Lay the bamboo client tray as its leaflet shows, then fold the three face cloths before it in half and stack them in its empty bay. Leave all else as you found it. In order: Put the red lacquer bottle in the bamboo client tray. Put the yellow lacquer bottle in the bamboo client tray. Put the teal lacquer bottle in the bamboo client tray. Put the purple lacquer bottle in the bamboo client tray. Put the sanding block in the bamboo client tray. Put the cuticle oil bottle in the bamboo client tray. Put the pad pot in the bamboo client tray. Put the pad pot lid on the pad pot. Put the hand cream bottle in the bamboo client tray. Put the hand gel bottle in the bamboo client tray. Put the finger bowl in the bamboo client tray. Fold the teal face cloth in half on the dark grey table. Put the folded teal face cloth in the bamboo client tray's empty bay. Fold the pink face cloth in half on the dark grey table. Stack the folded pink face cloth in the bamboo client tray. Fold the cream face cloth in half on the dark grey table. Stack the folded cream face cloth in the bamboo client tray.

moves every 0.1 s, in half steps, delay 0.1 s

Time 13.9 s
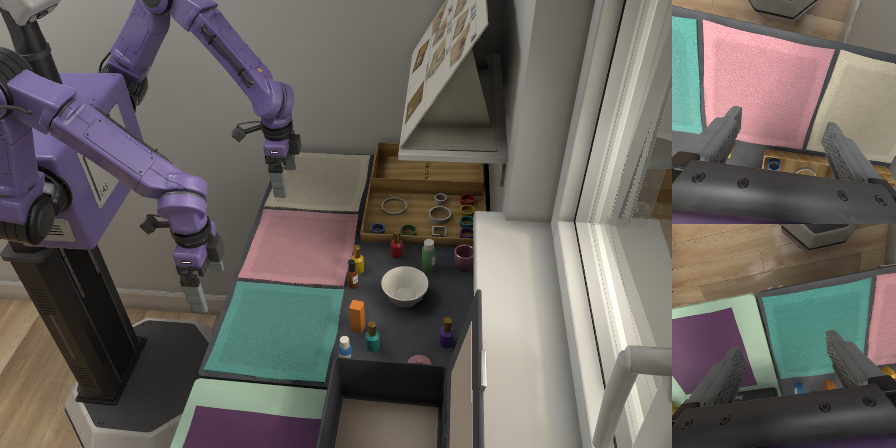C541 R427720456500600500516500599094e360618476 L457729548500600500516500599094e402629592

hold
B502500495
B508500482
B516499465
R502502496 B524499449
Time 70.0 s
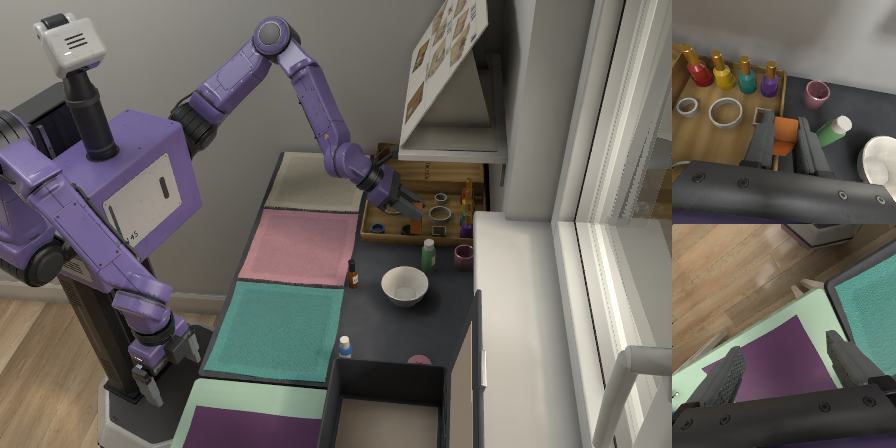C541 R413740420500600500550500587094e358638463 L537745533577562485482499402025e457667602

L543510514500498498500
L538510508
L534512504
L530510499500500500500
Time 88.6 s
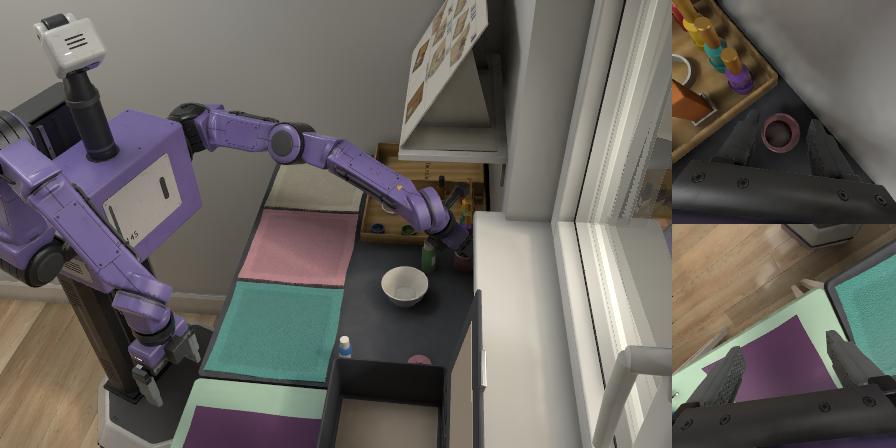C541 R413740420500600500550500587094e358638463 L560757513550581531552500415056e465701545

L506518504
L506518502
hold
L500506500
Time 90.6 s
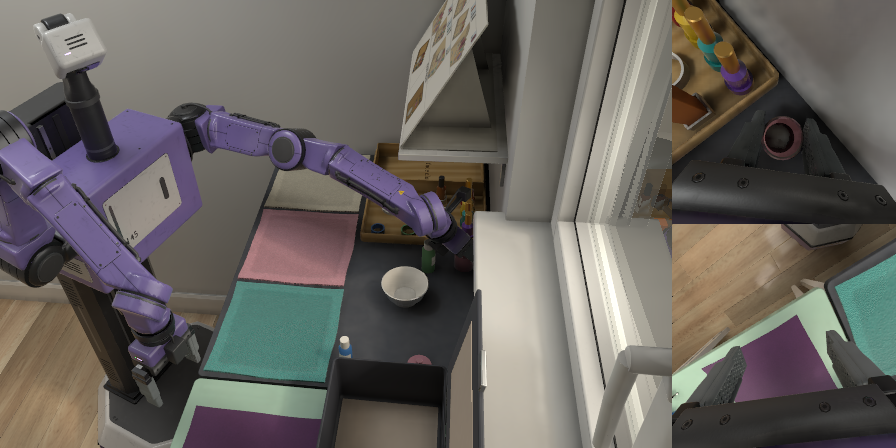C541 R413740420500600500550500587094e358638463 L561760513550581531552500415044e465704545

L482458465500502498500
L474458453502504496500
L467458444502504496500
L459458442502506496500
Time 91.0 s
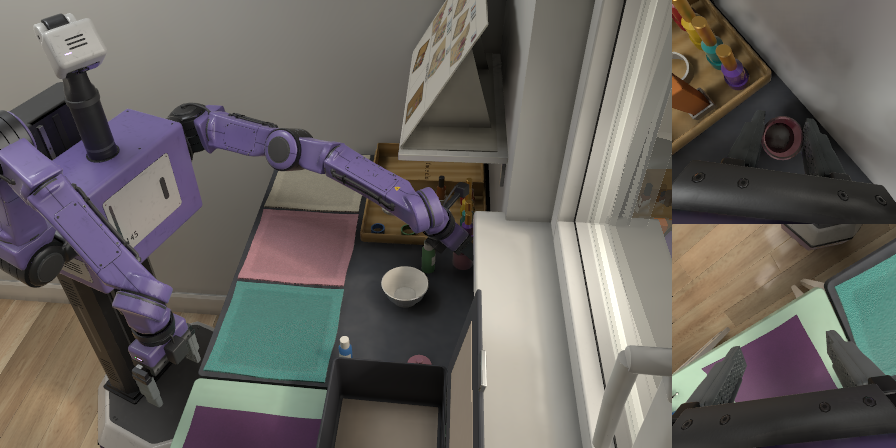C541 R413740420500600500550500587094e358638463 L558753508552580530551500414044e463702542

L451460446502508496500e490436504
L436466459504510494500e491406526
L423472474504512492500
L412476488504516492500
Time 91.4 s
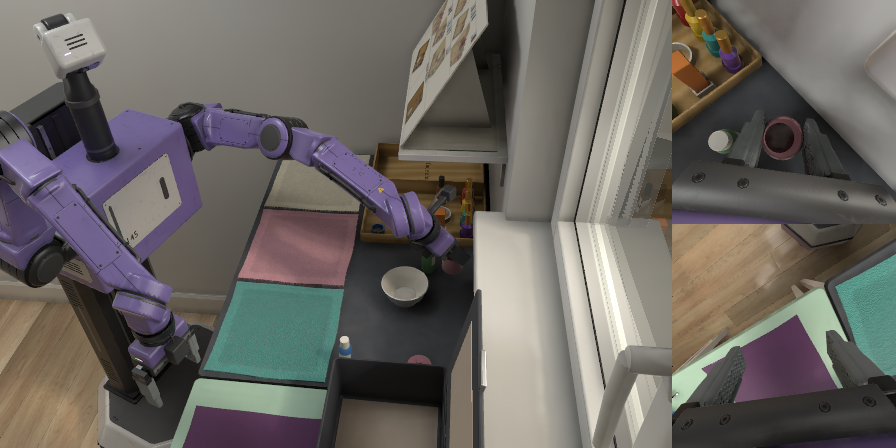C541 R413740420500600500550500587094e358638463 L550746498555578529547500412044e461691541

L410482502504516492500
L411490524502518494500
L416500548502518494500e471410563
L425506568502518494500e474420573
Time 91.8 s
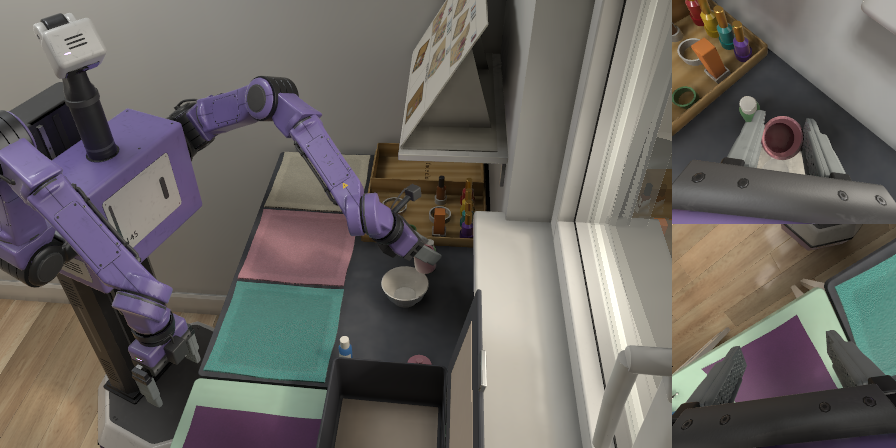C541 R413740420500600500550500587094e358638463 L534742497563573525538499407044e456671549

L436510581504516496500e476434575
L459514596502514498500e484450579
L485518605502512500500e494466588
L509520613500512500500e501480594
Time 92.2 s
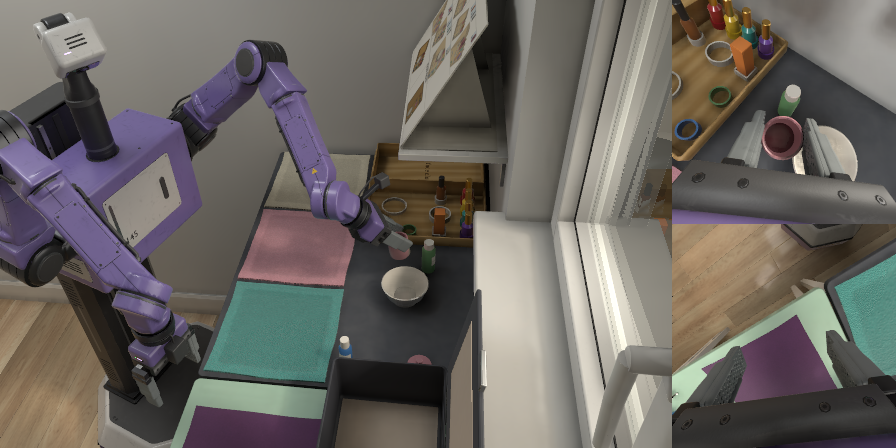C541 R413740420500600500550500587094e358638463 L522743511568571519527499404044e452658562

L520520613500510500500e505492596
L524520613500510502500
L527518611500510502500
L535516602500512502500
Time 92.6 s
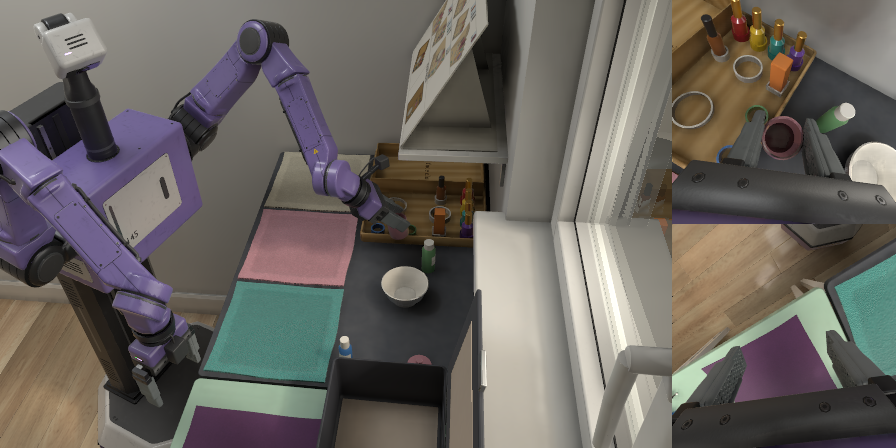C541 R413740420500600500550500587094e358638463 L524747531569571514520499402044e452656580

L546516592500512504500e508524588
L561514573502512504500e512532573
L569512555500514506500
L570510537500514506500
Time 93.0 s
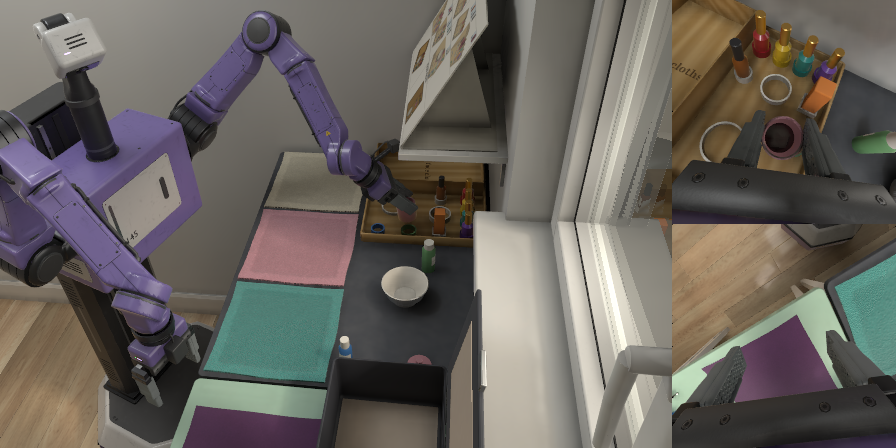C541 R413740420500600500550500587094e358638463 L532750548568573508513499401044e453659596

L563506523500512506500
L551504513500508506500
L542506506500506506500
L536506502500506508500
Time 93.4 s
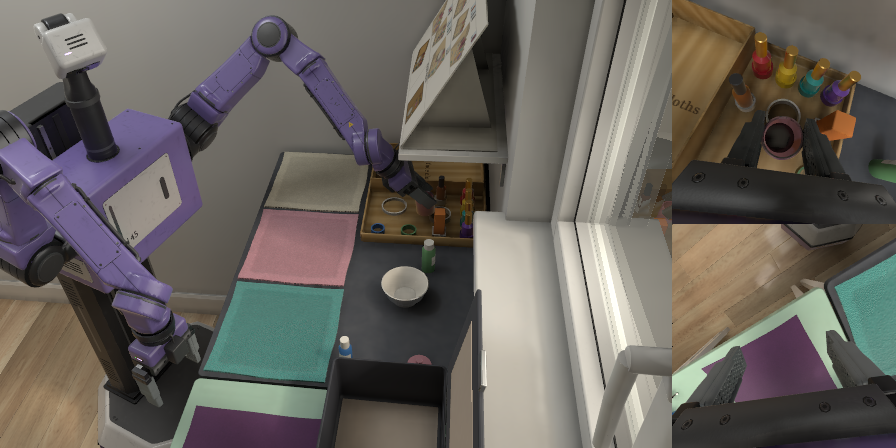C541 R413740420500600500550500587094e357638463 L544752553565576503505500400044e457665600

L534506498500504508500
L532506498500504510500
L528506497500504508500
L518502499
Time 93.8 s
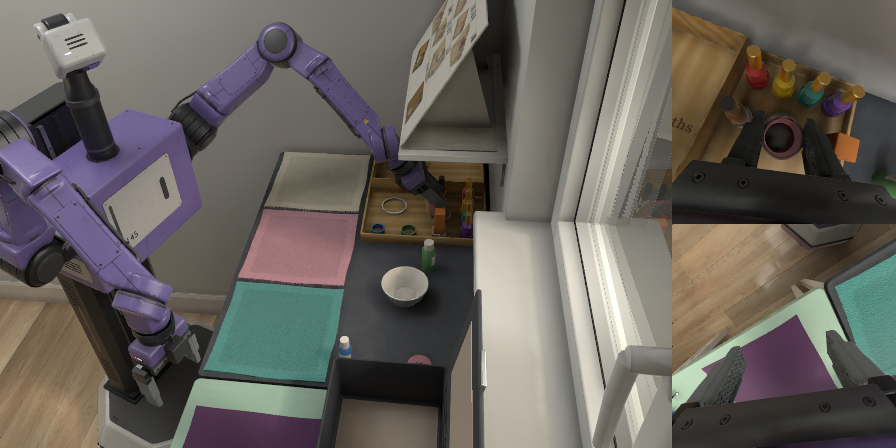C541 R413740420500600500550500587094e357638463 L550753553561579501502500400044e460669599

L508500498498502502500
hold
hold
hold
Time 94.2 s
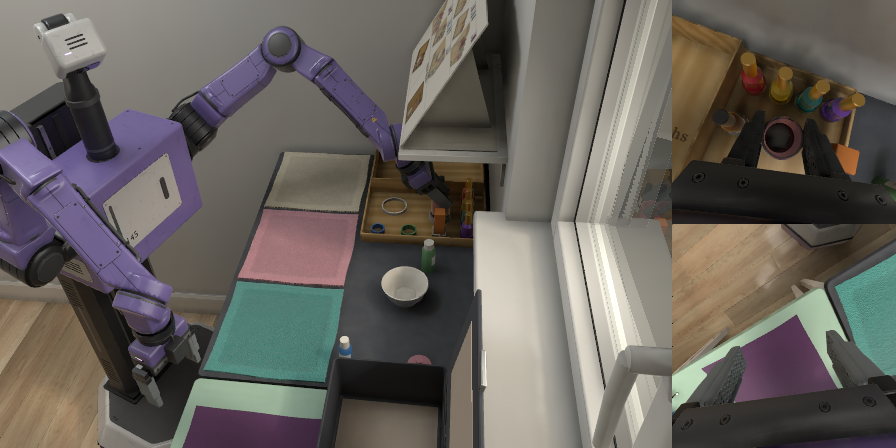C541 R413740420500600500550500587094e358638463 L553754553559581500501499400044e461671599

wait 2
L498504500
L498508500
L498512500
L500512500
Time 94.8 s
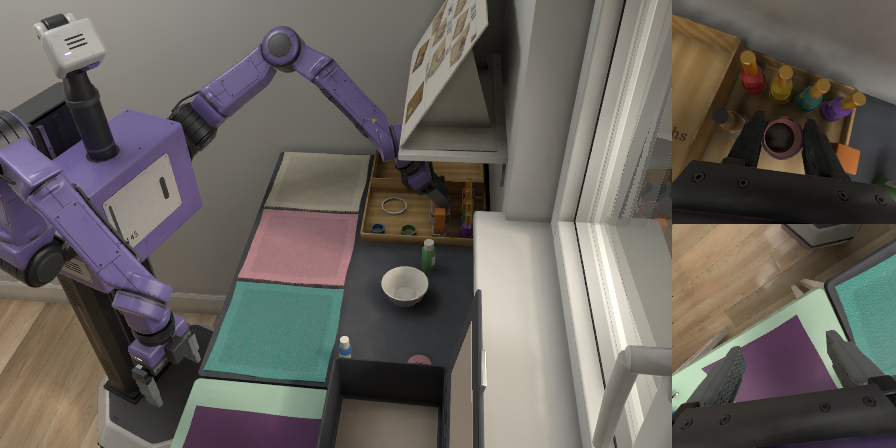C541 R413740420500600500550500587094e358638463 L553754553559581500501499400044e461671599

L500514500
L500514500
L500514500
L500512500
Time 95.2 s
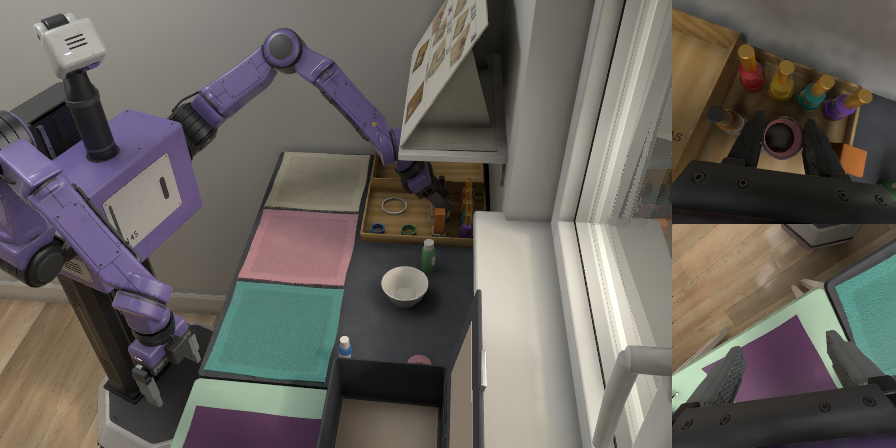C541 R413740420500600500550500587094e358638463 L553757553559581500501499400044e462672598

L500508500
hold
hold
hold
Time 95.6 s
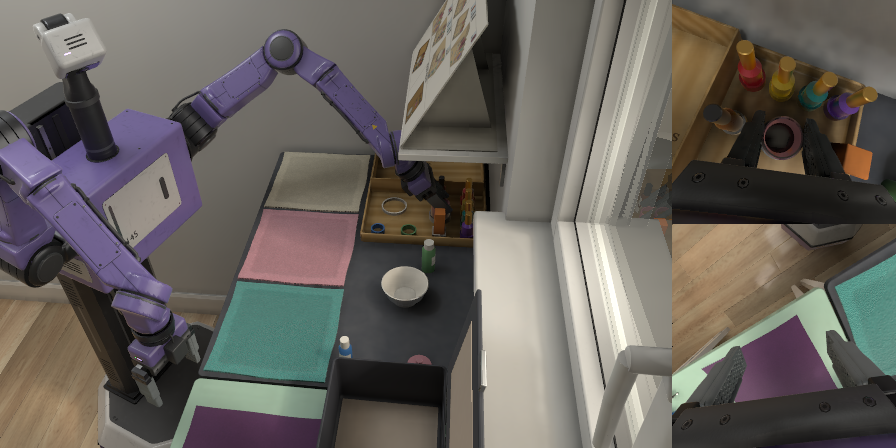C541 R413740420500600500550500587094e358638463 L553758553559581500501499400044e462672597

L500504500500500500510
hold
hold
R500500500
L498498500
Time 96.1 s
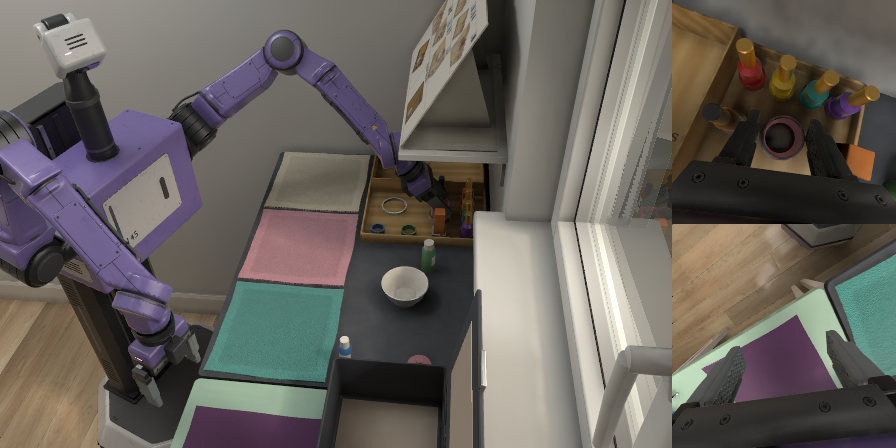C541 R413740420500600500550500587094e358638463 L553759553559581500501499400054e462672597

hold
hold
hold
L488492499500500498500e494494510
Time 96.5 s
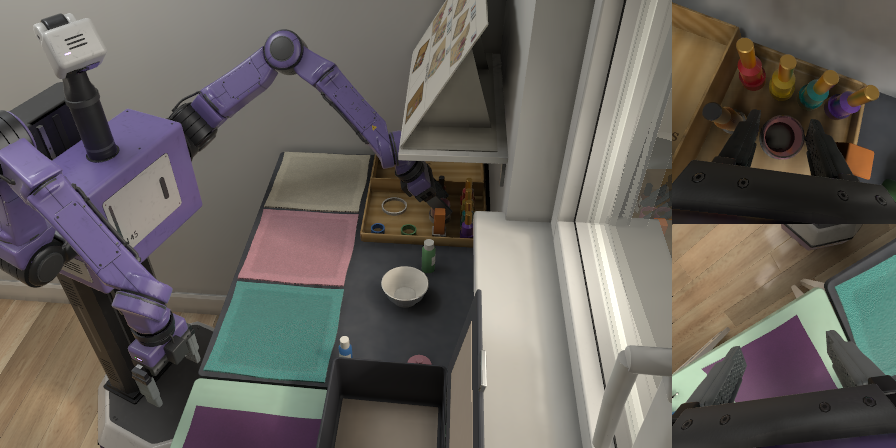C541 R413740420500600500550500587094e358638463 L552759553559581500501499400054e462672597

L474484501500502494500e485484517
L464478500500504492500
L458476498500504490500
L446476493501506488500
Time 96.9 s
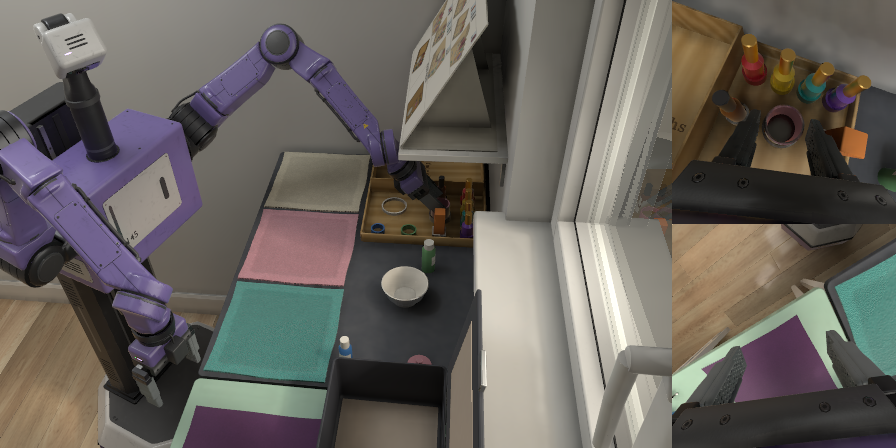C541 R413740420500600500550500587094e358638463 L548756553562578499499500400054e460670600

L435474487501510484500e464470530
L425472468499514480500e468476530
L427470444499516480500e477482517
L436474417499516484500e493484486
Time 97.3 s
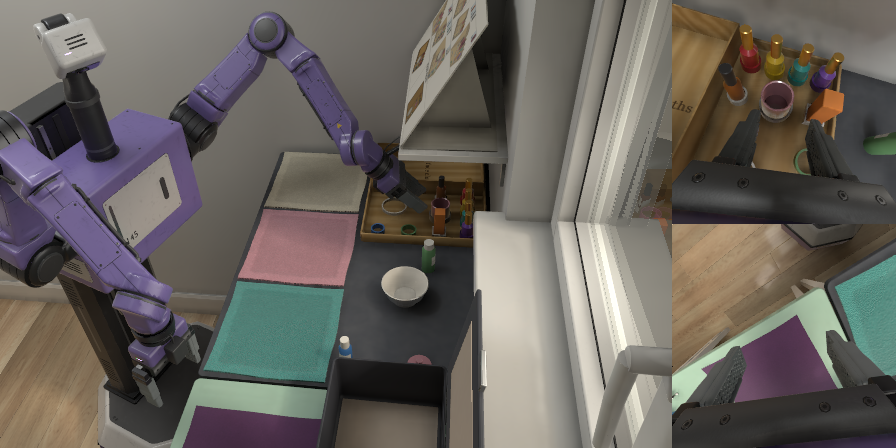C541 R413740420500600500550500587094e358638463 L536751550570571495493500400054e454664605

L451478395499516488500e506484458
L460482384498516490500e513486439
L462482380498516492500e513488431
L464486380498516494500e512490424
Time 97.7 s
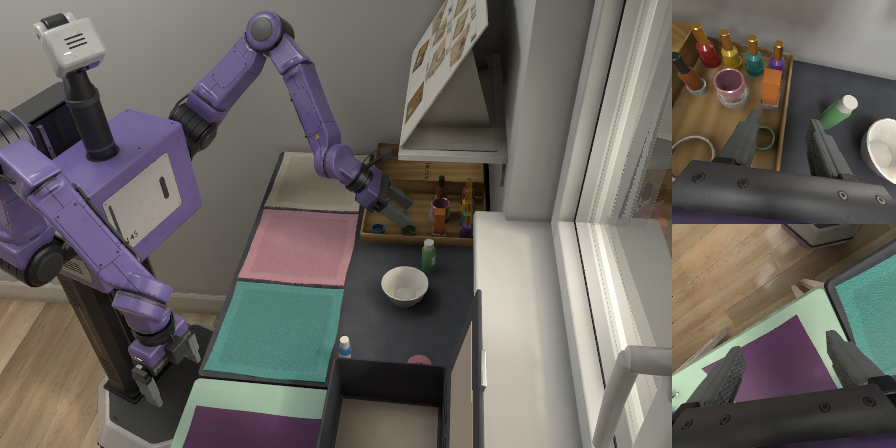C541 R413740420500600500550500587094e358638463 L527747531575565487483500401054e454661599

L468488378498514496500e510492418
L476492377498514498500e510498412
L480496375500512500500e508504408
L484502375500512502500e506512408
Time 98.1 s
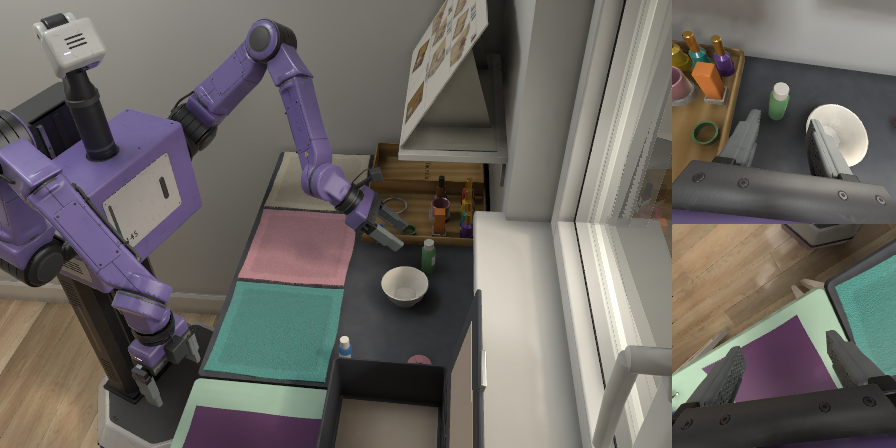C541 R413740420500600500550500587094e358638463 L522745509575563480474500403054e456660584

L488504375502510504500e504518408
L490506375502510504500e504526410
L492506375500510504500
L492508375500510504500
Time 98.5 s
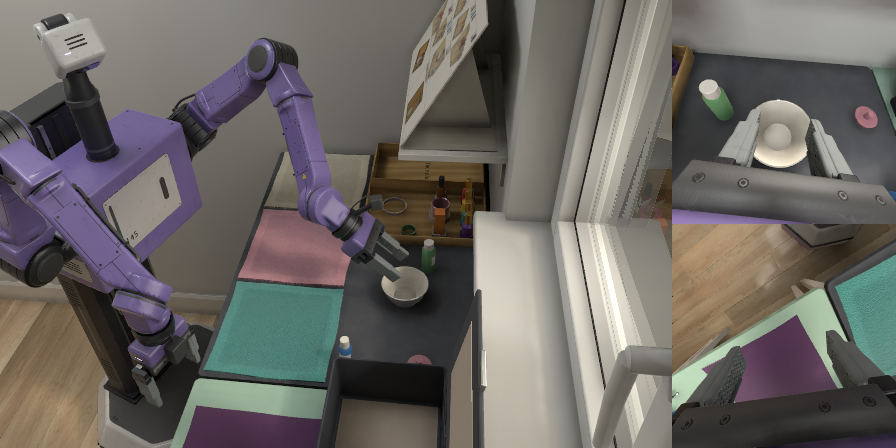C541 R413740420500600500550500587094e358638463 L520746486572565477469501405054e457663567

L492506375500510506500
L492506375502510506500e500554420
L494506378502510504500e500564422
L498510384502510504500
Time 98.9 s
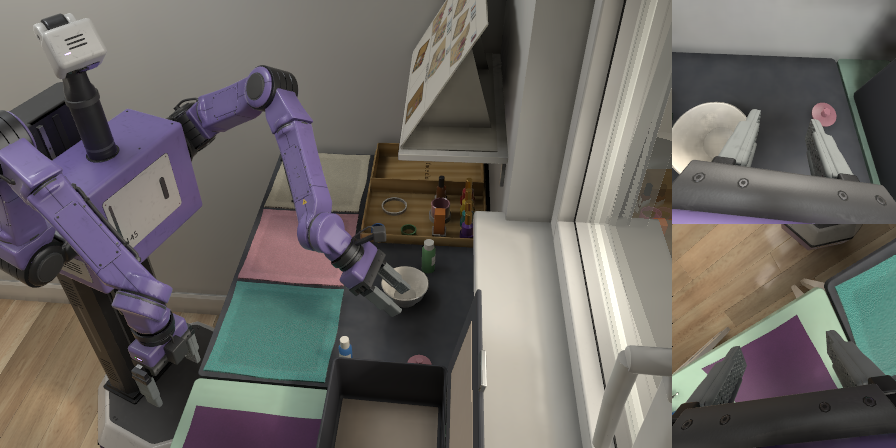C541 R413740420500600500550500587094e358638463 L518747464568568473463500407054e457670551

L505516394502508504500
L518528419500506506500
L531538447500504504500
L535538472500502504500
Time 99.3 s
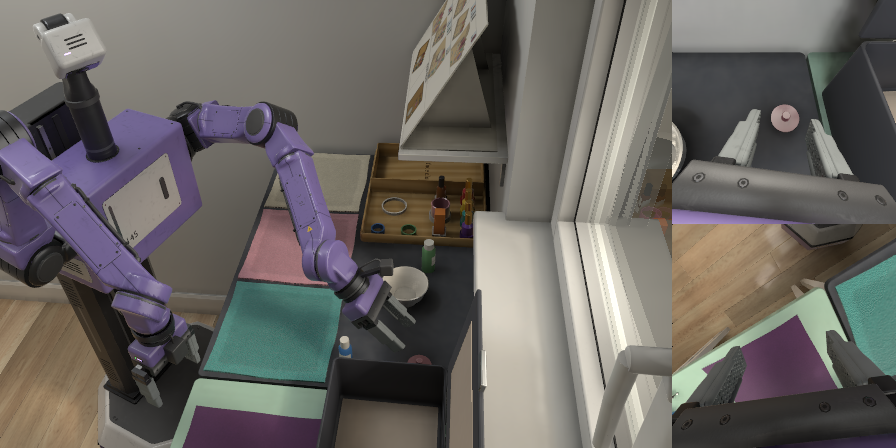C541 R413740420500600500550500587094e358638463 L519751446565571471459500409054e456684537

L533530486
L520518495
L510506498500500500500
hold
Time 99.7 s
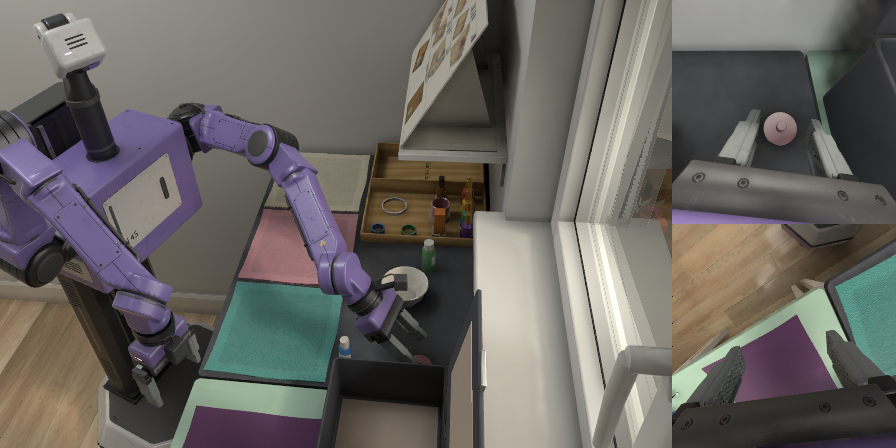C541 R413740420500600500550500587094e358638463 L524757443563572471459499409054e455695532

hold
hold
L506508498500500500472
L510516496
L512522495
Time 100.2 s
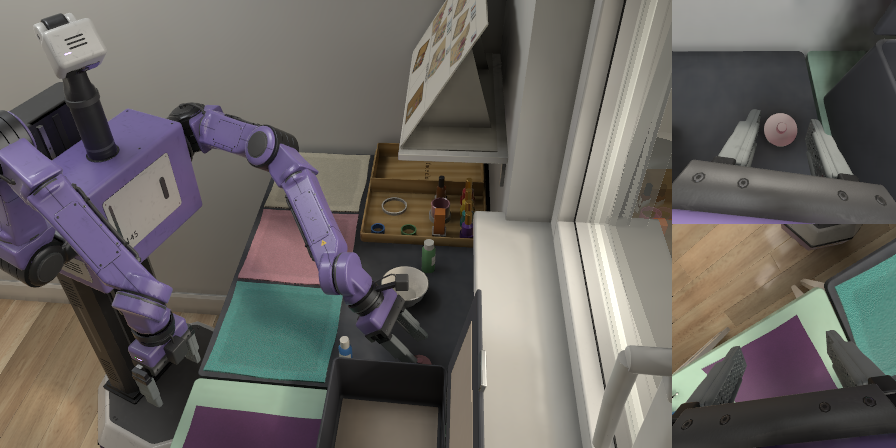C541 R413740420500600500550500587094e358638463 L524757443563572471459500409045e455696532

L514524495
L510522494
L506520496
L504516498
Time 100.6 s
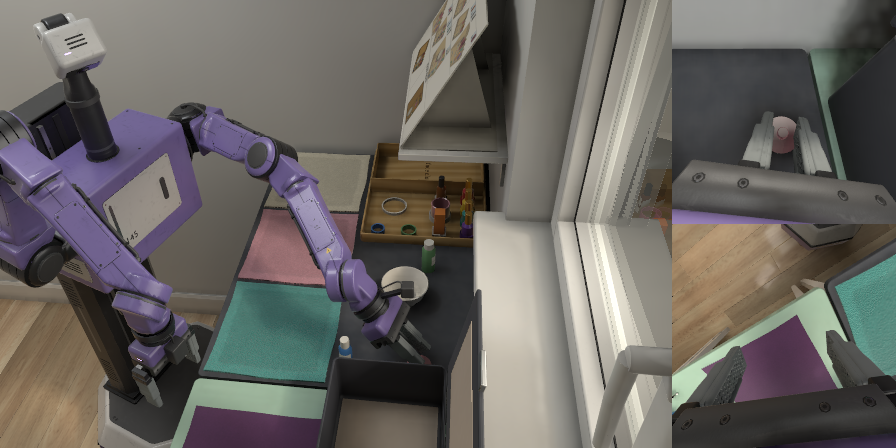C541 R413740420500600500550500587094e358638463 L526761442563572471459499409026e454701530

L504516498
hold
hold
L500500500
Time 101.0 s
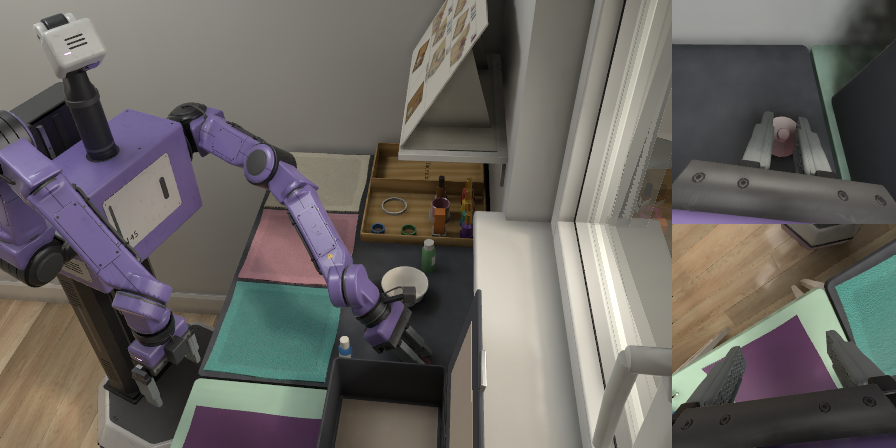C541 R413740420500600500550500587094e358638463 L527764441563572471459499409026e453705529

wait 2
L500500500500500500497
hold
L500500500500500500497
L500500500500500500497
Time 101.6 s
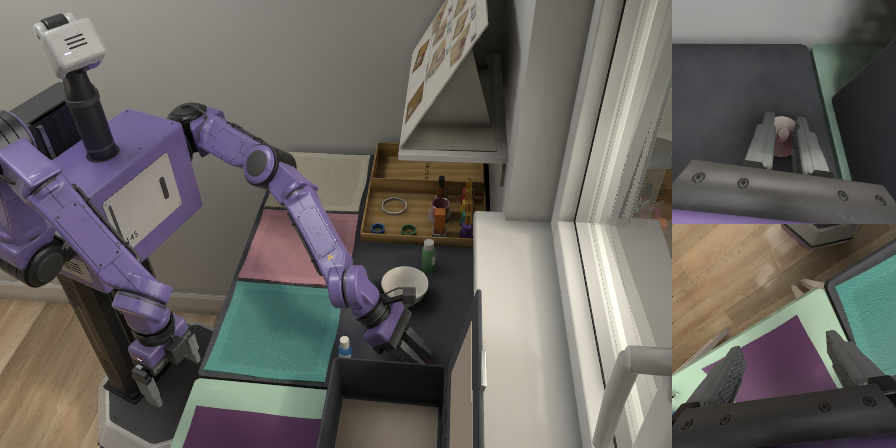C541 R413740420500600500550500587094e358638463 L527764441563572471459500409023e453705529

L500500500500500500497
L500500500500500500497
L500498500500500500497
L500498500500500500497
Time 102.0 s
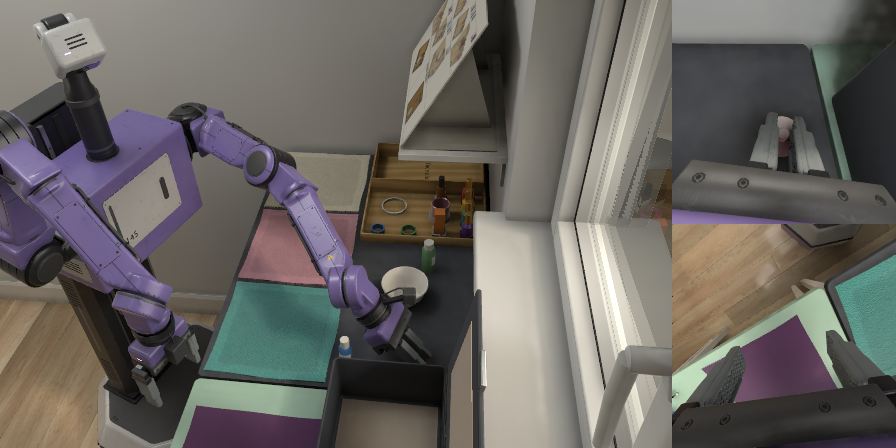C541 R413740420500600500550500587094e358638463 L527764441563572471459500409017e453705528

L500500500500500500497
L500500500500500500497
hold
L500500502500500500497
hold
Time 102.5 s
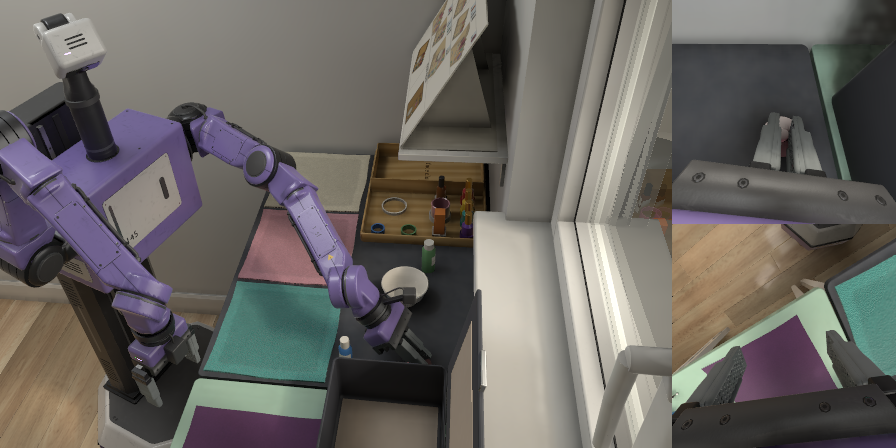C541 R413740420500600500550500587094e358638463 L527764441563572471459500409013e453705528

hold
L500500500
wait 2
L498482502
L496462504
L495440512
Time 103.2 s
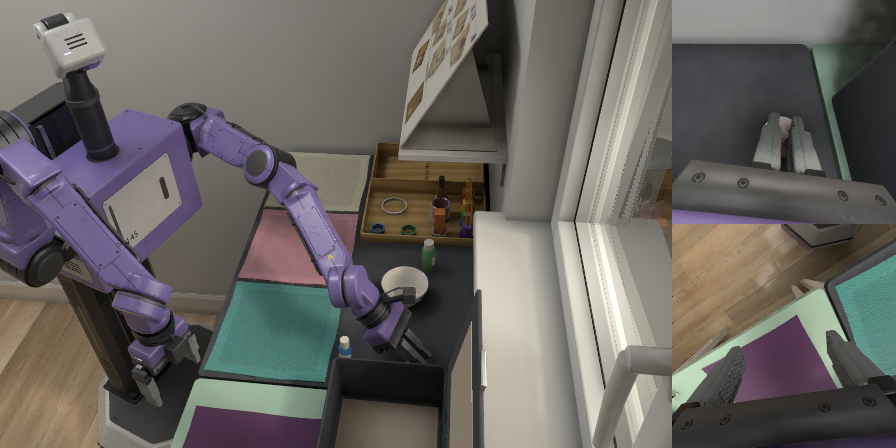C541 R413740420500600500550500587094e358638463 L527764441563572471459500409013e453704529

L493434520e518438533
L490438544500496500500e526422551
L487452569500492500500
L481466597500490500500
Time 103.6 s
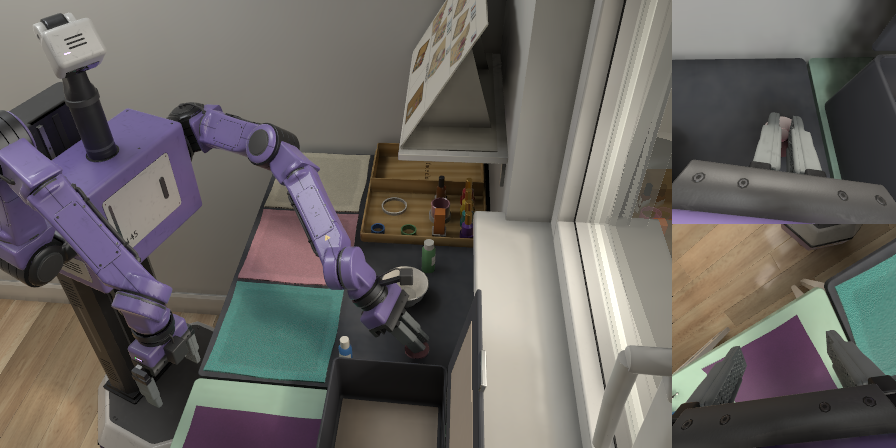C541 R413740420500600500550500587094e358638463 L526753445563572471459500409013e456693534

L480478615500488502500
L478484625500486502500
L480486627502484502500e502426590
L482486627502484502500
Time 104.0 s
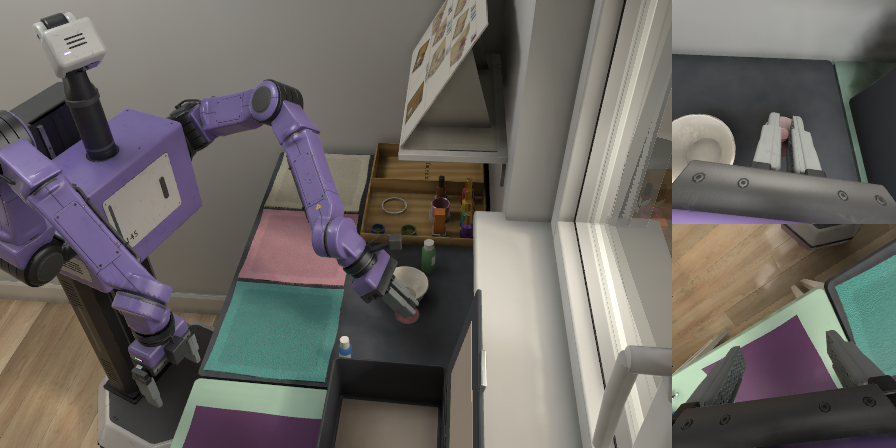C541 R413740420500600500550500587094e358638463 L522747464565572475465499406013e459675549

L486488625502484502500
L492492628502484500500
L498494628500484500500e492464586
L506498628500482500500e494476588
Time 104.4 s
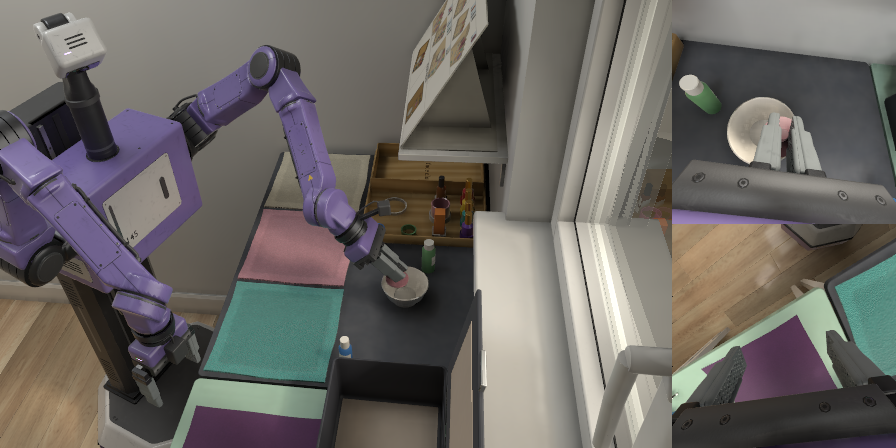C541 R413740420500600500550500587094e358638463 L520745486567572481474499403013e458664565

L514502629502482502500
L520506629502482502500
L522506627502482502500
L522506627502480500500e490498582
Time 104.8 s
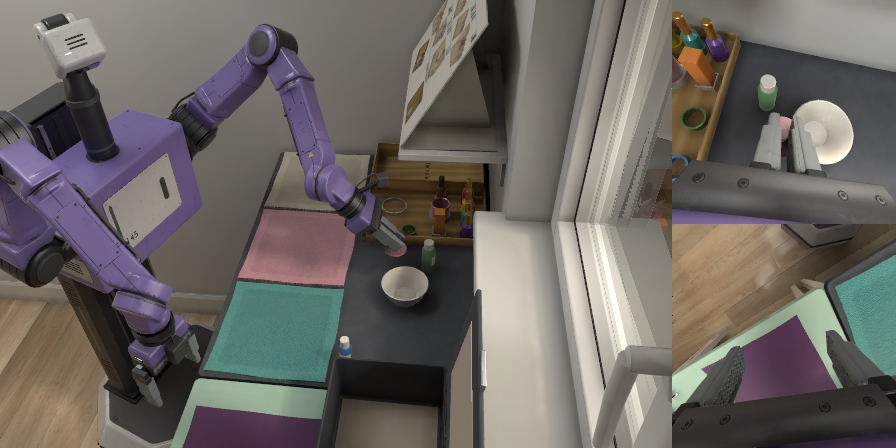C541 R413740420500600500550500587094e357638463 L521745509568572488484499401013e456660581

L524506627500480500500e490504582
L528508622500480500500e490510578
L534508614502482500500e491512568
L543508598502484500500
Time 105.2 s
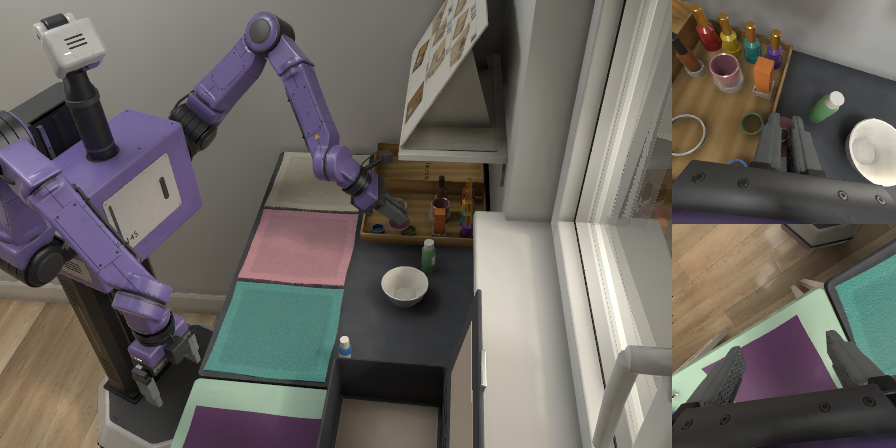C541 R413740420500600500550500587094e358638463 L525745531569572496496498400013e454660596

L554508583502484500500
L559508567500486500500
L559508553500488500500e512520509
L548506538500490500500e512518505
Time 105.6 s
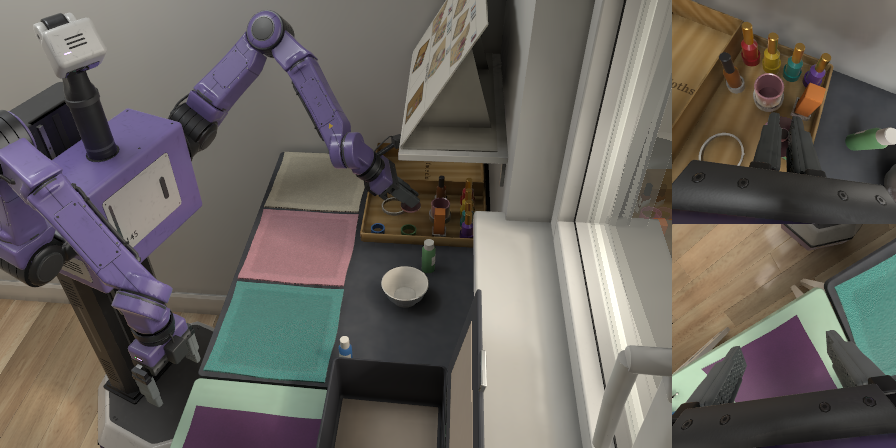C541 R413740420500600500550500587094e358638463 L534747547569572503505499400013e454663603

L537506528
L521502515
hold
hold
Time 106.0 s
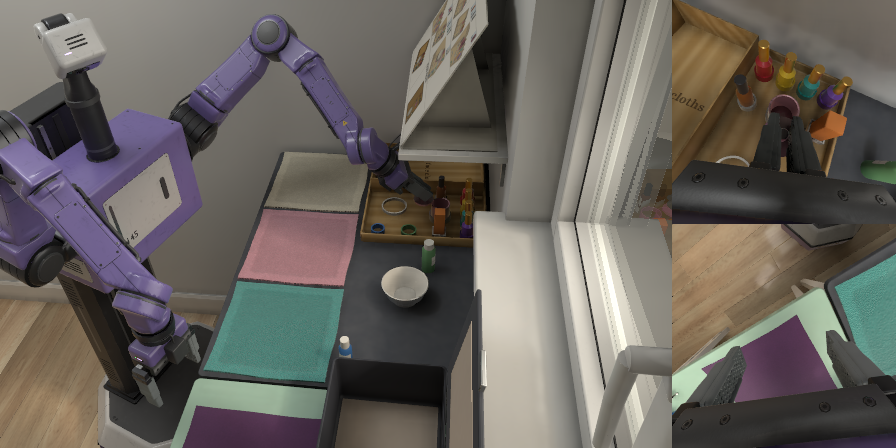C541 R413740420500600500550500587094e358638463 L542748553569572506510499400013e456666604

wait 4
L498498498
hold
hold
hold
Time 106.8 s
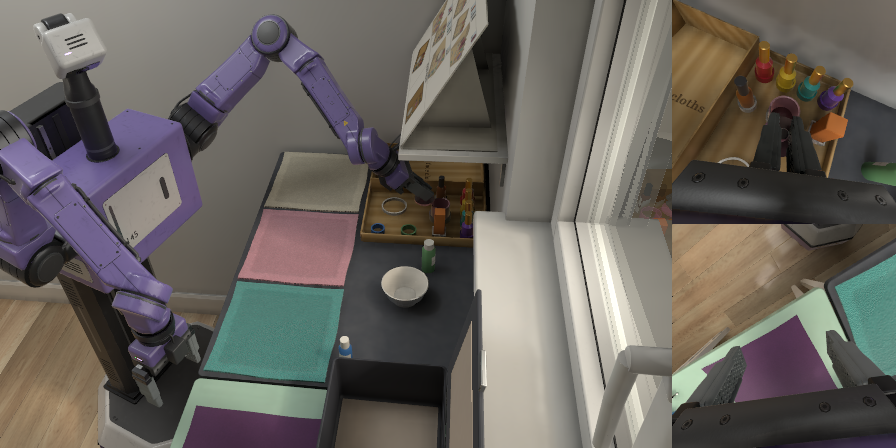C541 R413740420500600500550500587094e358638463 L542748553569572506510499400013e456666604

L516502503
L532504504
L546506502
L546504502
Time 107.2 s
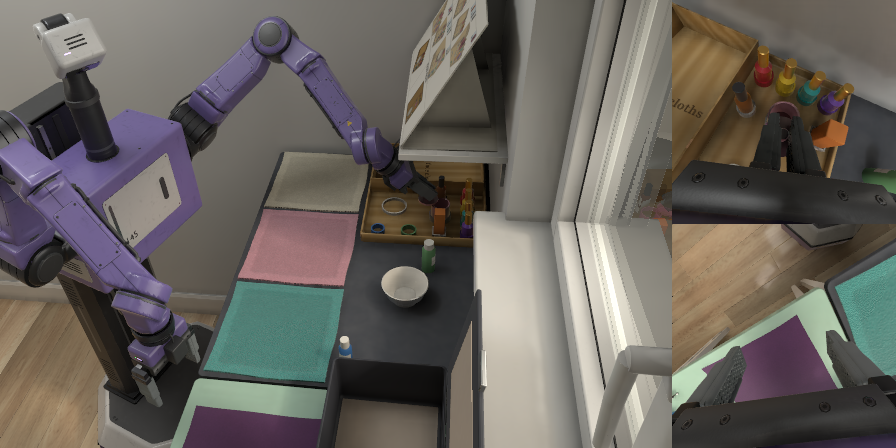C541 R413740420500600500550500587094e358638463 L545749553569572506510499400013e457666603

L538504502
L524504501
L512508501
L506510500
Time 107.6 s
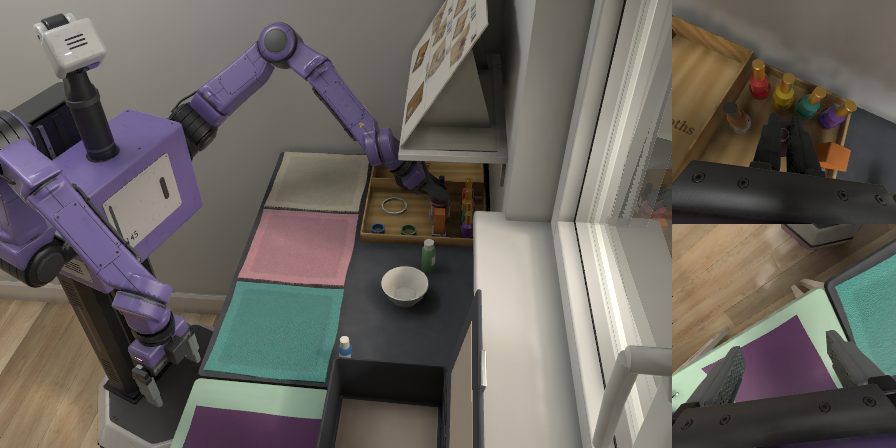C541 R413740420500600500550500587094e358638463 L551750553569572506510499400013e459669600

L502512500
L500512500
L500510500e506508500
L498508500e504508502
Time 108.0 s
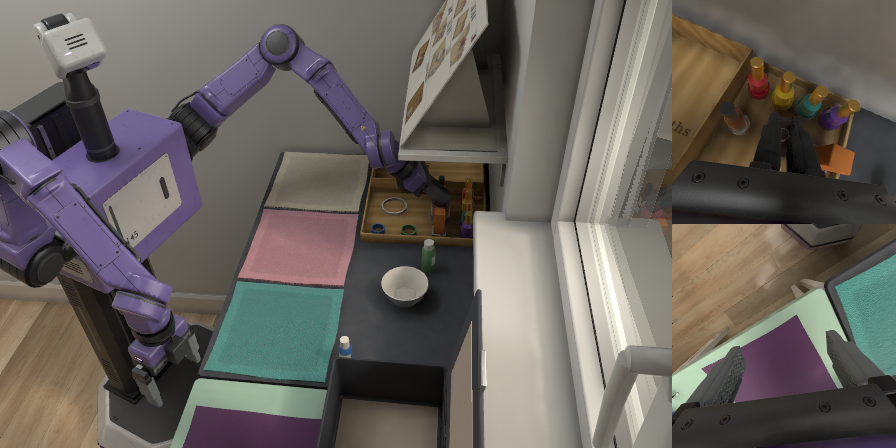C541 R413740420500600500550500587094e358638463 L552752553569572506510499400013e460670599

L500506500
hold
hold
hold
L500502500500500500515
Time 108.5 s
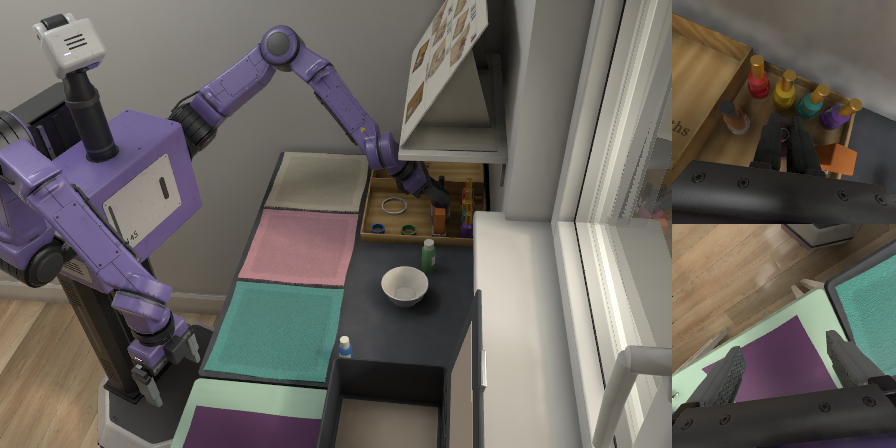C541 R413740420500600500550500587094e357638463 L552752553569572506510499400013e461671599

hold
hold
hold
L498500500
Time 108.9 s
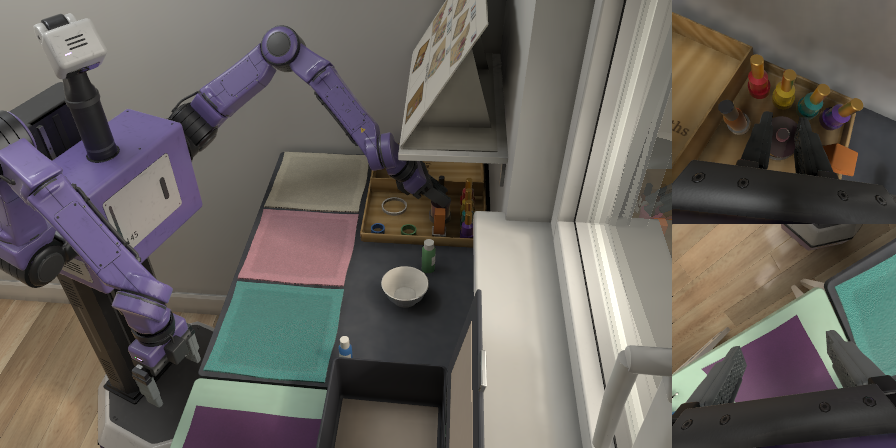C541 R413740420500600500550500587094e357638463 L552753553569572506510499400028e461671599

hold
hold
hold
L488490499500500500514
L474480497500502498500
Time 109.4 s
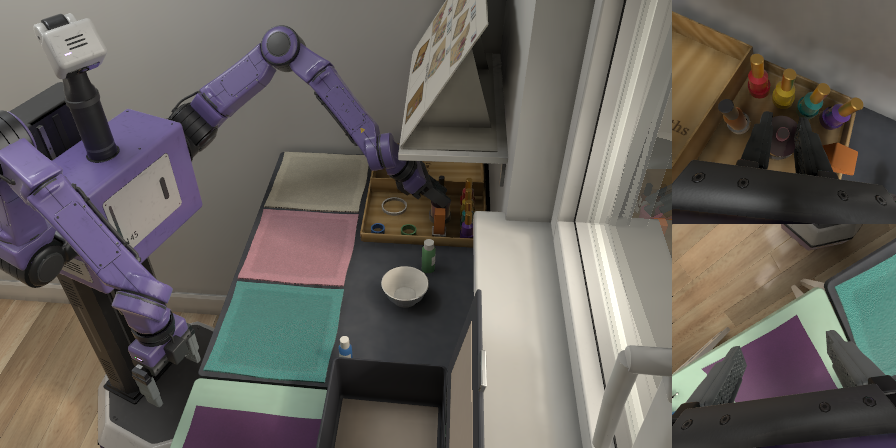C541 R413740420500600500550500587094e357638463 L552753553569572506510499400028e461671599

L460472492500504496500
L452474490502508494500
L441480477502516492500e476484531
L430490465500522490500e478490535
